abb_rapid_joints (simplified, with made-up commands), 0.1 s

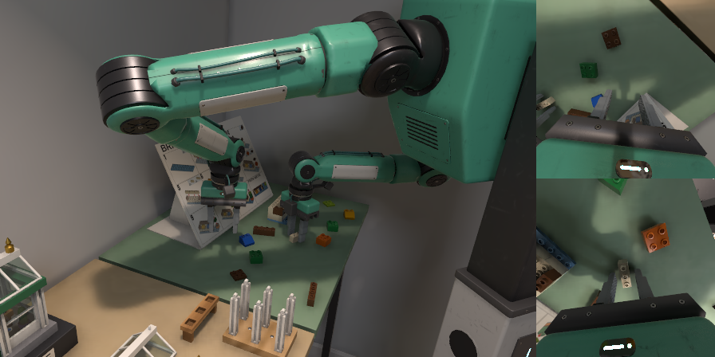R joints 35 -10 -80 76 33 -92 -29, 380 199 19, -1 0 -100, -95 -30 1, 34. L joints 31 79 -71 119 60 -62 25, 366 422 82, 0 -1 -100, 35 94 -1, 50. Torso joints 791. Base. Camera -521 694 608, 85 -37 -38, -37 -93 7
T_ROB_R: MoveAbsJ [35.1,-9.6,-79.5,75.8,33.2,-92.0,-28.6], v10, fine, tool0;
T_ROB_R: g_MoveTo 33.8;
T_ROB_L: MoveAbsJ [31.2,79.1,-70.9,119.0,59.8,-61.8,25.2], v10, fine, tool0;
T_ROB_L: g_MoveTo 49.6;
Set_torso [791.5];
Set_base [0.0,0.0,0.0];

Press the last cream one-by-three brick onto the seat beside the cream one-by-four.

T_ROB_R: MoveAbsJ [35.1,-9.6,-79.6,75.8,33.1,-91.8,-28.6], v10, fine, tool0;
